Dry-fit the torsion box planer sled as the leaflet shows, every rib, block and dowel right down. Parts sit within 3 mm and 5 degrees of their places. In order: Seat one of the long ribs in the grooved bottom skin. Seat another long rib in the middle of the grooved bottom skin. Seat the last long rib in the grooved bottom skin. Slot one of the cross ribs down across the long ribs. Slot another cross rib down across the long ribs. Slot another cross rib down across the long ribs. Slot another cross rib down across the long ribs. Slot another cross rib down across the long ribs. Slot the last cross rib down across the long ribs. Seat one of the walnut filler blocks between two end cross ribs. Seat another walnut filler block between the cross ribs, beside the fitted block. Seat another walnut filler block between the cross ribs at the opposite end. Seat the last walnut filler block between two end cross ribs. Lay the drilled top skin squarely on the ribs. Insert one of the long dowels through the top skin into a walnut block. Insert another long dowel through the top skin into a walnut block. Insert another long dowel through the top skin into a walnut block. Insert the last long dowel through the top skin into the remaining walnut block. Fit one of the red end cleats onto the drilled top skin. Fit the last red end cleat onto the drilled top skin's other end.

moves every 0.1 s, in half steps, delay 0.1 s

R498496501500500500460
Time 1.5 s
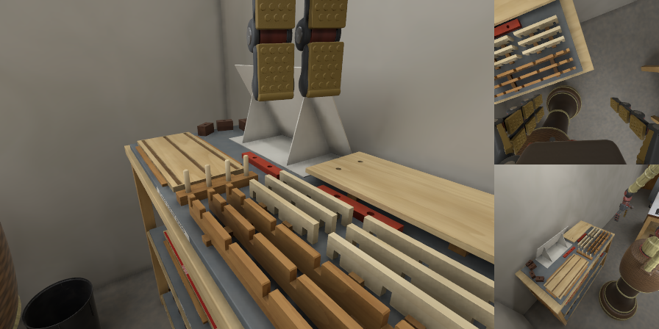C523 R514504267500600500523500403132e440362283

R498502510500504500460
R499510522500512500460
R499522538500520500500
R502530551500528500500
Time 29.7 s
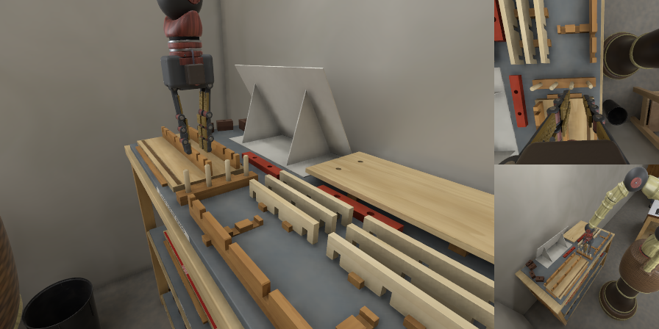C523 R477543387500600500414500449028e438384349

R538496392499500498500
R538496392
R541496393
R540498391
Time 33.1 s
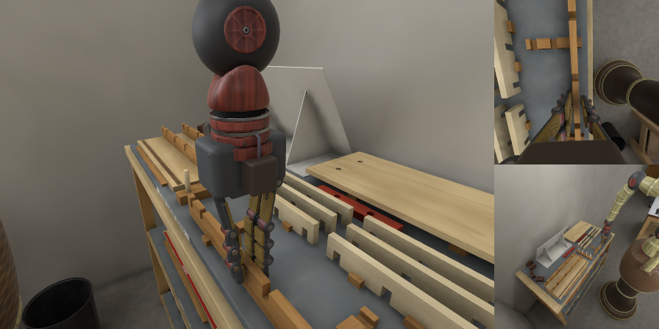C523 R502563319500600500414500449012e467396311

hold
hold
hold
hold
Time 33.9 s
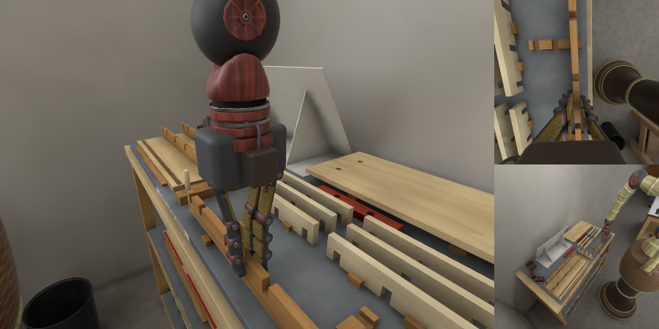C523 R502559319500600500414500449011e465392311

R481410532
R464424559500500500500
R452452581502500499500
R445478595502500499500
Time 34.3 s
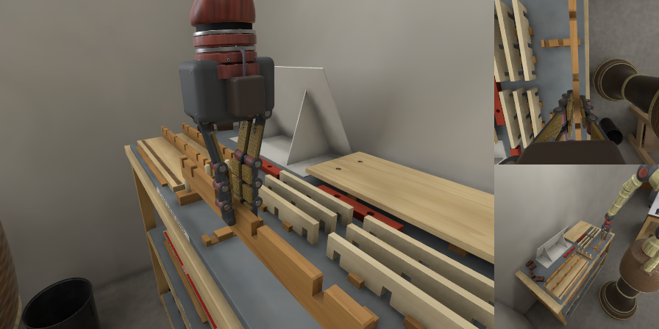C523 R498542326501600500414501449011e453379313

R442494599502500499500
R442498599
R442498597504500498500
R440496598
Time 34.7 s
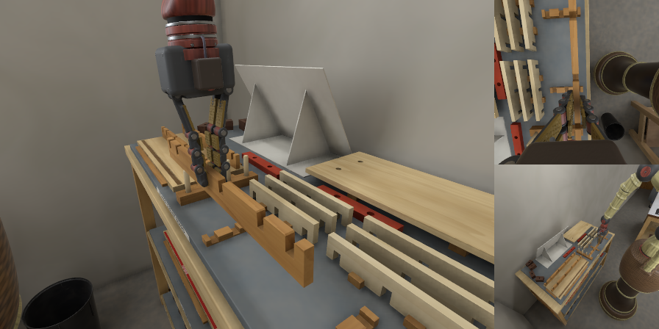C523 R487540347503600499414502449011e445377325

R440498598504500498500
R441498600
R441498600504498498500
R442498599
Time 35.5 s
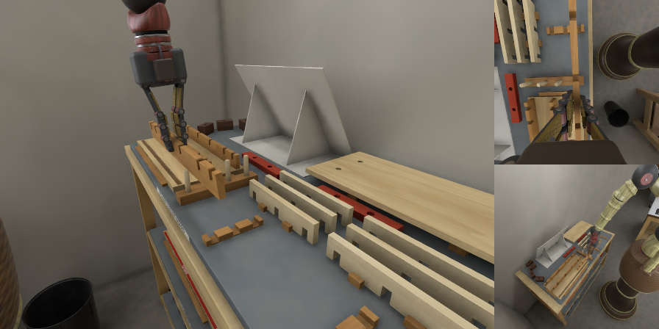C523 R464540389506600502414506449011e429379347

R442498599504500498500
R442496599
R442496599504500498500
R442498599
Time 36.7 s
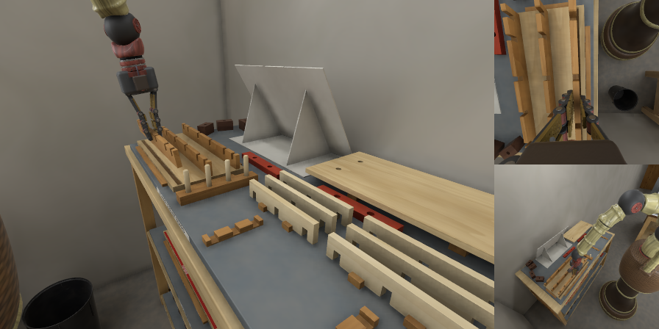C523 R434552441510599503415510449011e411399377

R498520496
hold
hold
hold
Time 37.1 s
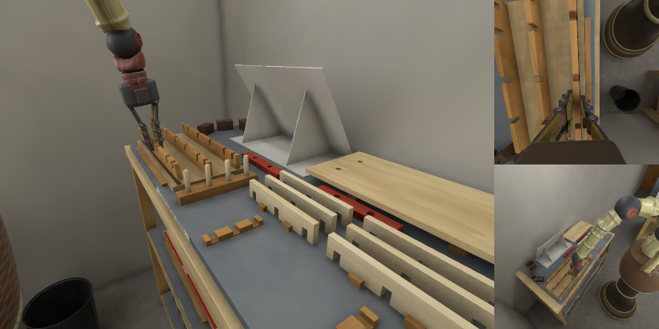C523 R434558441510599504414511449011e411403379

R499502498
R500510500502500499500
R499508498
R499502498
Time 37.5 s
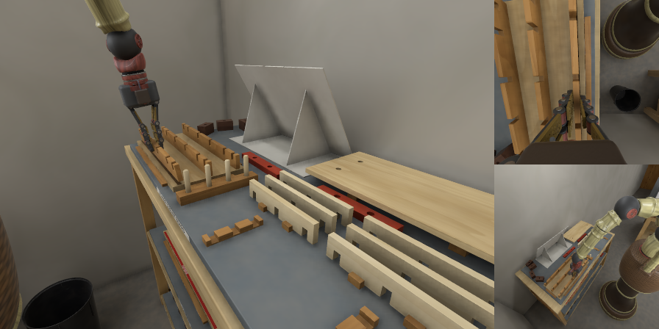C523 R434559441510599504414511449011e411404379

R498498496
R497500497
hold
R494498496
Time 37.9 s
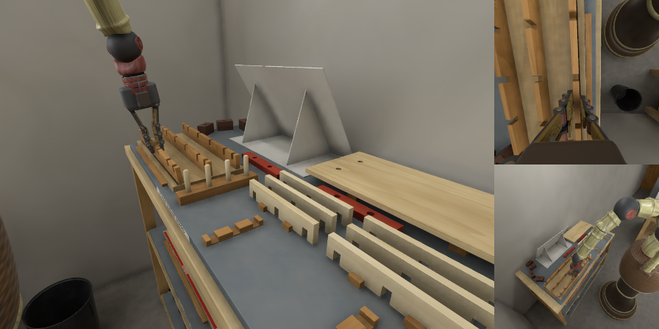C523 R434560441510599505414511450011e411405379

R494500496500500500500
R495500498
R495500498
R495500498501500502500
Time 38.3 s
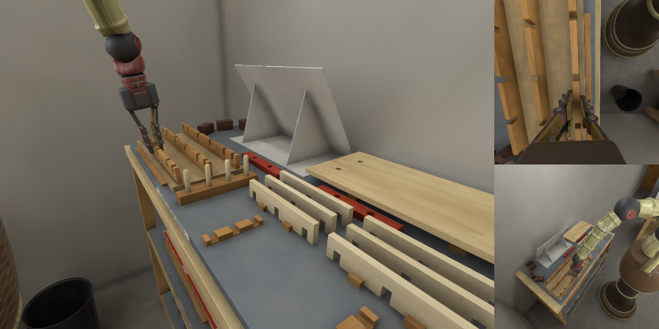C523 R434560441511599505414512449011e411405380

R499498498498500505500
R502498499493500509500
R504498498492500512500
R504498498494500511500
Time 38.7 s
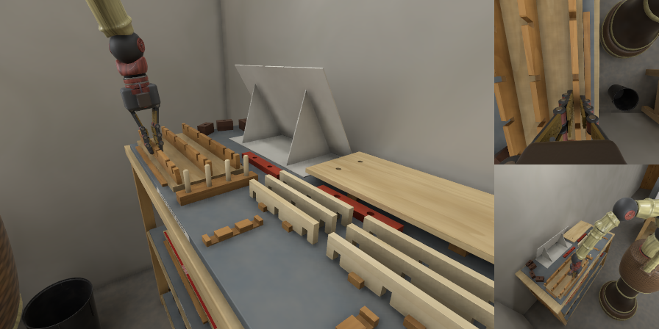C523 R434561442507600503414507449011e412406381

R502500499497500508500
R502500499
R501500497
hold
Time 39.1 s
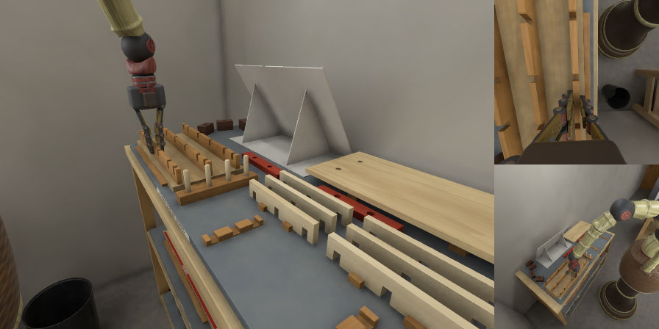C523 R434561442500600499414500449011e415408382

hold
R499496498500500500500
hold
hold
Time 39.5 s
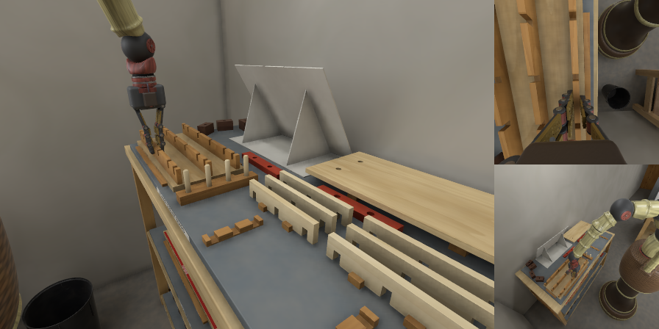C523 R434561442500600499414500449011e415408382

hold
R498494496500500500500
hold
hold
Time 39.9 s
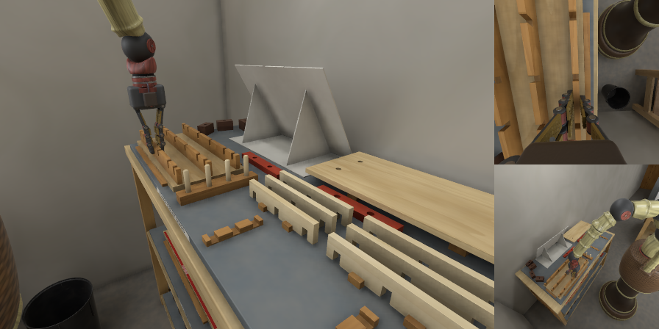C523 R434561442500600499414499449011e415408382

hold
R498496496500500500516
hold
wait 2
R499496498
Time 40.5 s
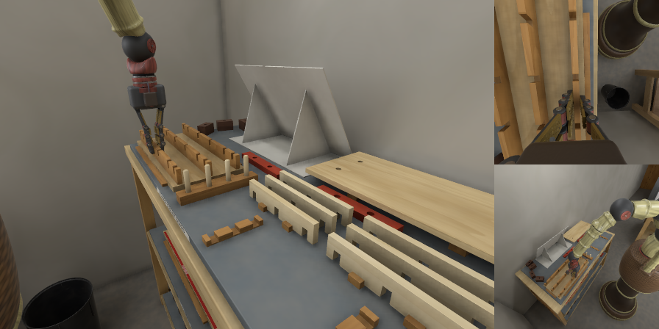C523 R434561442500600499414499449012e415408382

hold
hold
hold
hold
hold
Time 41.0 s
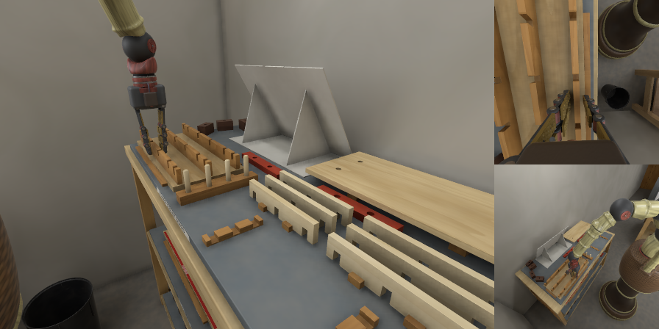C523 R434561442500600499414499449027e415408382

R498476496504500498500
R502454495
R512428486
R527418471
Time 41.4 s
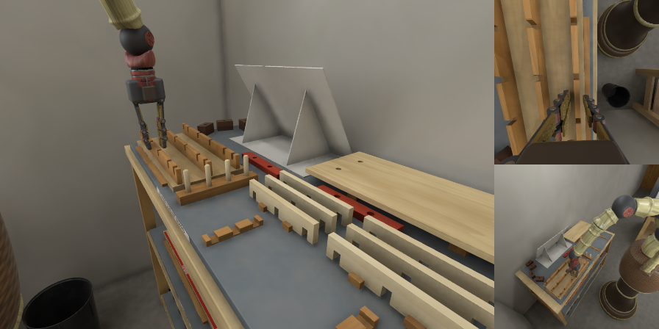C523 R435555442500600500414501449028e415404380

R549432453
R569462433
R581486424
R582494423
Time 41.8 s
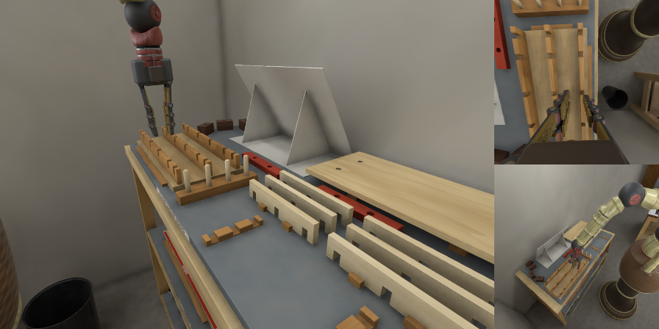C523 R446544431500600501414500449028e419393371

R582496423
R579498420
R580496422
R580496422
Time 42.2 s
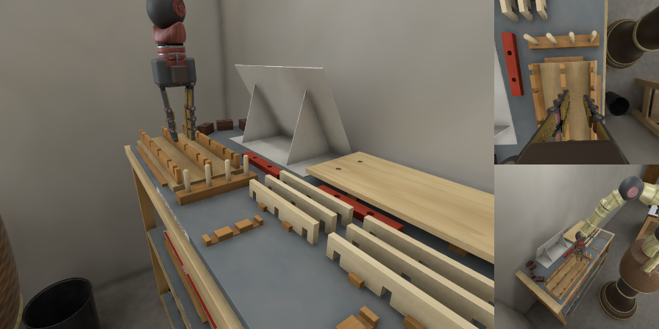C523 R464544415500600501414500449028e429390362

R582496423
R582496423
R582496421
R582496421
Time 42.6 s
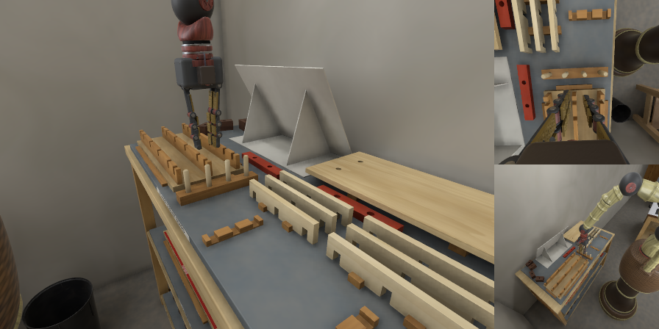C523 R481544399500600501414500449028e439389354

R582498421
R580498422
R580498422
R579500425
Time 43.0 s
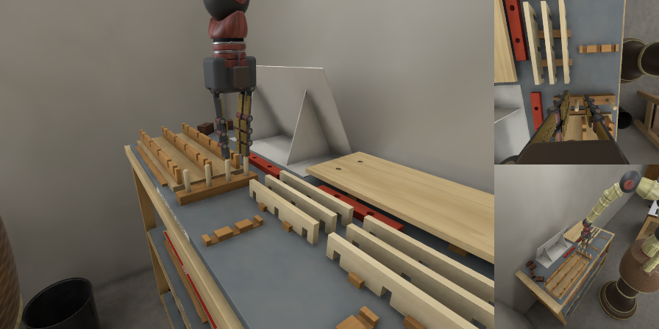C523 R498544383499600501414500449028e449390345

R568520436
R553542451
R527548471
R509538490
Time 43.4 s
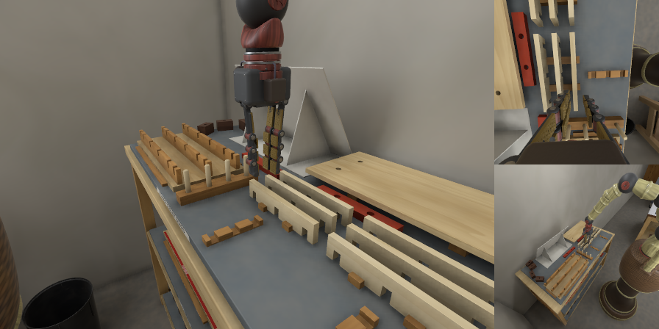C523 R512550371499600501414500449028e459394338

R499520498
R497504499
hold
hold
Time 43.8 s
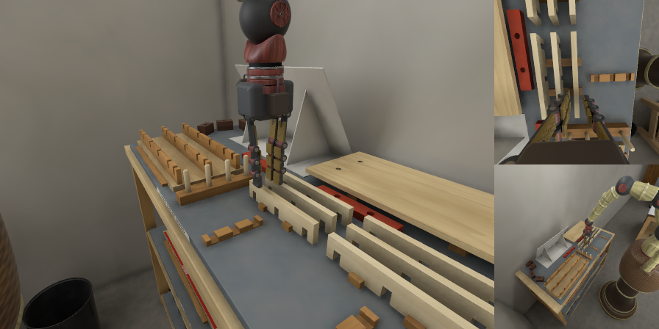C523 R512554370500600500414500449028e461398339

R501510497
R501524497
R499534498
R499532498
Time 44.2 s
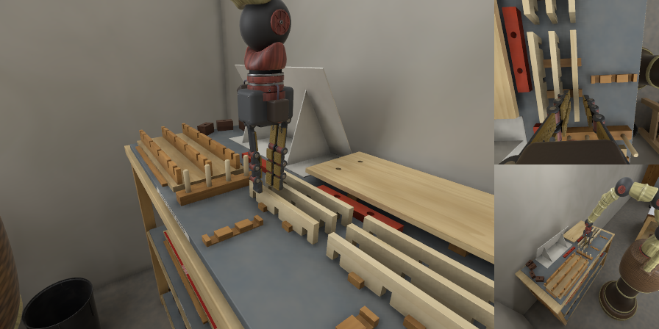C523 R512558370500600500414500449028e462401340

R497528499
R497520497
R498510496
hold
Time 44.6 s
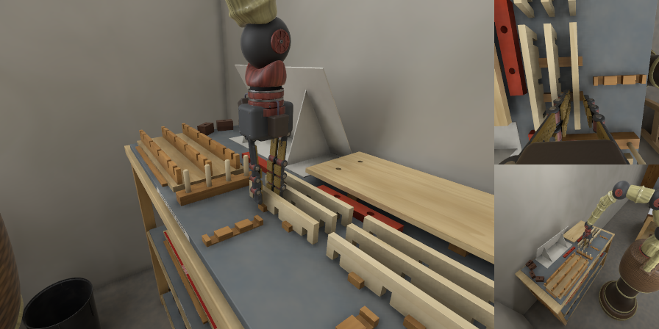C523 R513564370500600500414500449028e465405341

hold
R497496499500500500472
hold
hold
hold
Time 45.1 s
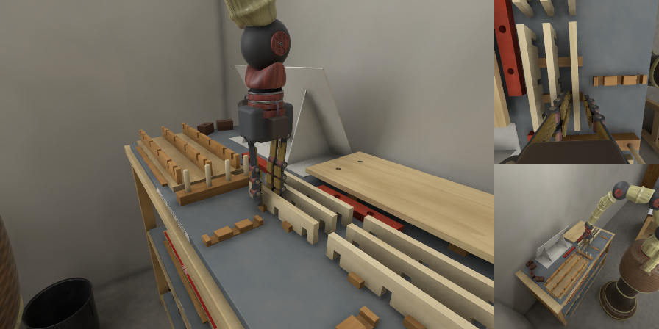C523 R512564370500600500414500449028e465406341

hold
hold
hold
hold
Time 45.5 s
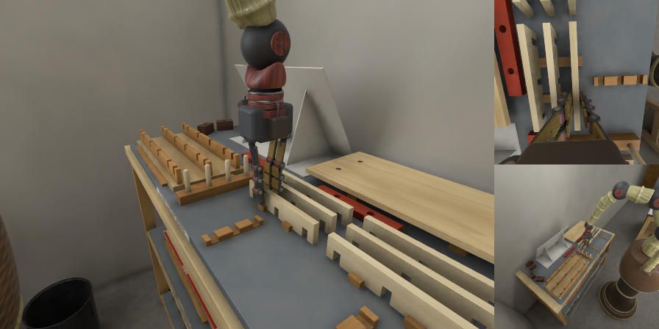C523 R513564370500600500414500449012e465406341

hold
hold
hold
hold
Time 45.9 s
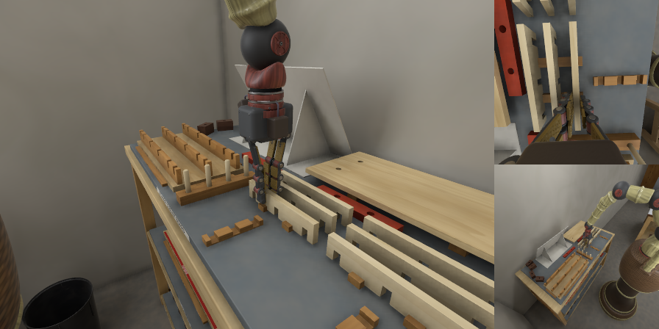C523 R513564370500600500414500449011e465406341

R498478496
R499456498
R496428502
R487412510500496500500
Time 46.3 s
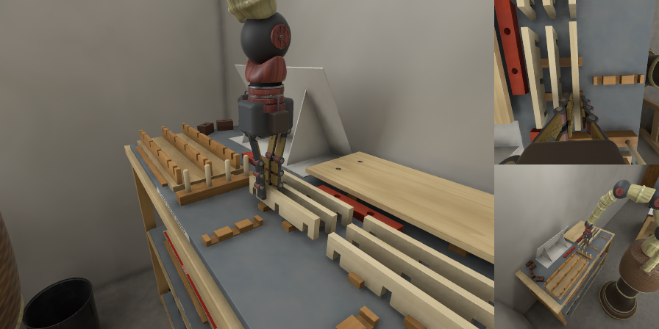C523 R513561370500600500414500449011e463403340

R470412532500486500500
R453430557498478501500
R437460577498472501500
R431482586501468502500
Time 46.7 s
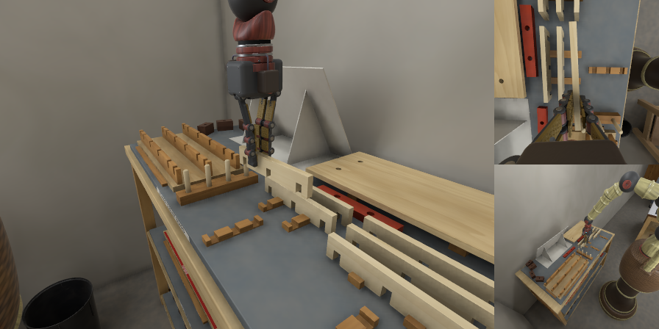C523 R507544377501600500419501442011e455391341

R426496586501466502500
R428496585501466502500
R428496585501466502500
R428496585503466501500
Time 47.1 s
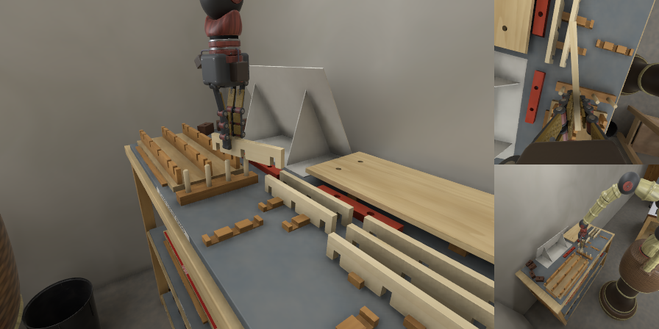C523 R492543396500600499435499424011e446390351

R426496586502466499500
R426496586502466499500
R427496588501466502500
R427498588501466502500
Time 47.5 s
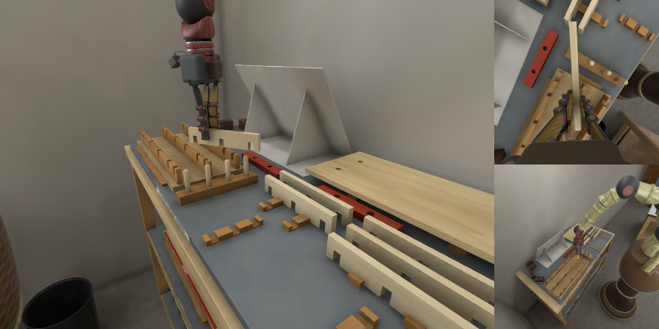C523 R477542414501600499455500411011e437392360

R429498587503466501500
R429496587503466501500
R426496586503466501500
R426496586502466499500
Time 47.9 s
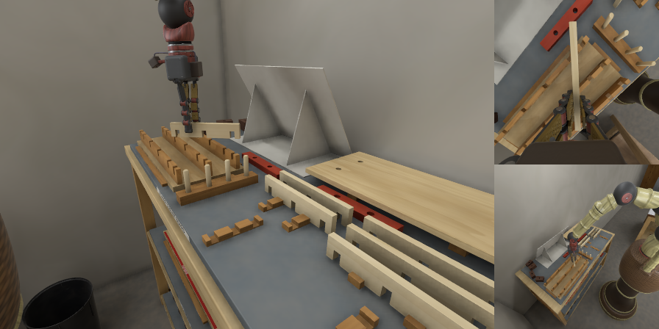C523 R463543434500600499479499402011e429396370

R426496586502466499500
R428496585500466500500
R429496587501466502500
R429496587503466501500
